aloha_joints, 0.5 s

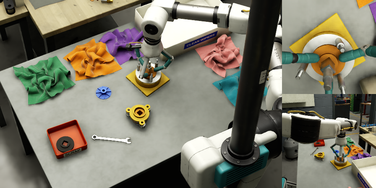R joints 93 32 -96 76 -95 78 -86, 645 -107 28, 0 0 -100, 66 -75 0, 37, tips 0 -25 166, 22 13 167, -22 12 168. Torso joints 195. Base. Camera -283 482 1468, 49 -30 -82, -45 -89 6
[1.629, 0.554, -1.668, 1.335, -1.662, 1.369, -1.500, 0.21, 0.000, -0.025, 0.166, 0.022, 0.013, 0.167, -0.022, 0.012, 0.168, 0.195, 0.000, 0.000, 0.000]

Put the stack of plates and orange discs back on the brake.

[1.652, 0.559, -1.660, 1.350, -1.650, 1.394, -1.494, 0.25, 0.000, -0.027, 0.167, 0.024, 0.014, 0.167, -0.025, 0.014, 0.167, 0.195, 0.000, 0.000, 0.000]
